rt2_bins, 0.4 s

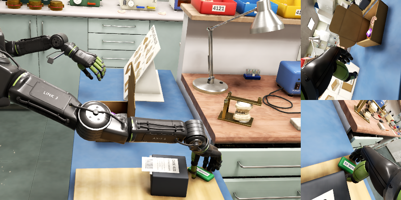R 647 -439 32, 1 1 -100, 92 38 1, 58, tips 15 10 124, 21 84 125, 4 83 125, -13 84 122, -28 86 109. L 506 217 127, 52 -3 -86, -39 88 -27, 42, tips 15 -18 124, 21 -75 125, 4 -75 125, -13 -76 121, -28 -78 109. Base. Camera -29 -1270 778, 44 79 -43, 89 -45 8

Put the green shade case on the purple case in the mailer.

0 128 128 129 128 128 128 153 128 139 128 128 118 128 128 118 128 128 118 128 128 119 128 128 128 128 128 128 128 143 128 128 128 128 128 128 128 128 128 128 128 128 128 128 128 128 128 128
